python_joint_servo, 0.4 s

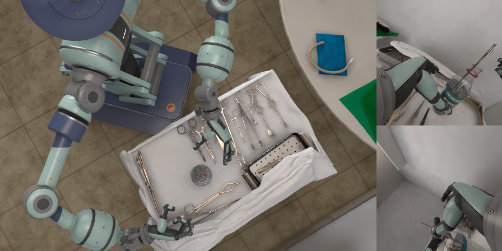R joints 46 103 -75 93 47 61 137, 449 -504 280, 29 93 22, 94 -32 12, 32, tips 16 14 108, 16 79 109, 7 43 74, -10 41 66. L joints 80 1 -91 91 29 -38 127, 496 -301 160, -15 -85 -51, -98 18 0, 96, tips 15 12 123, 21 -105 125, 4 -106 126, -12 -107 121. Torso joints 320. Camera 421 -332 1525, -2 8 -100, 97 26 0
right.servo_j([0.810, 1.789, -1.307, 1.630, 0.818, 1.058, 2.388])
right.gripper.move(0.032)
right.move_thumb(0.016, 0.014, 0.108)
right.move_index(0.016, 0.079, 0.109)
right.move_middle(0.007, 0.043, 0.074)
right.move_ring(-0.010, 0.041, 0.066)
left.servo_j([1.392, 0.021, -1.582, 1.586, 0.505, -0.660, 2.218])
left.gripper.move(0.096)
left.move_thumb(0.015, 0.012, 0.123)
left.move_index(0.021, -0.105, 0.125)
left.move_middle(0.004, -0.106, 0.126)
left.move_ring(-0.012, -0.107, 0.121)
torso.move(0.320)

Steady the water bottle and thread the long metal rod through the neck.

right.servo_j([0.810, 1.788, -1.305, 1.630, 0.820, 1.058, 2.388])
right.move_thumb(0.016, 0.015, 0.108)
right.move_index(0.016, 0.080, 0.110)
left.servo_j([1.469, 0.126, -1.578, 1.687, 0.595, -0.655, 2.203])
left.move_index(0.021, -0.105, 0.124)
left.move_ring(-0.012, -0.106, 0.121)
